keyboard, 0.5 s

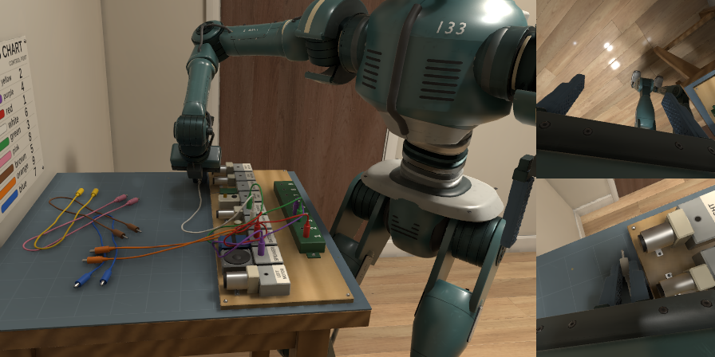R -147 428 1040, -1 77 64, 100 1 1, 12. L 309 217 373, 0 100 0, -72 0 69, 110. Base. Camera 444, 2 37 93, 100 -5 0

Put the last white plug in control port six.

R> d1 r8 x12
